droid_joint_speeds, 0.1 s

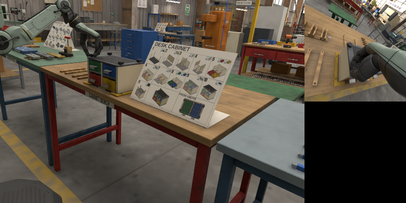R joints -26 -3 126 -21 -88 29, 506 143 1027, 5 0 -100, 99 -15 5, 17, tips 19 36 148, 32 72 150, 9 71 149, -13 49 72. Torso joints 794. Base. Camera 241 -1134 1233, 43 84 -34, 90 -43 6

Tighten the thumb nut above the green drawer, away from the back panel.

[-0.06, 0.02, -0.03, -0.13, -0.07, 0.19, 0.98, 0.000, 0.000, 0.000, 0.000, 0.000, 0.000, 0.000, 0.000, 0.000, 0.000, 0.000, 0.000, 0.000, 0.000, 0.000, 0.00]
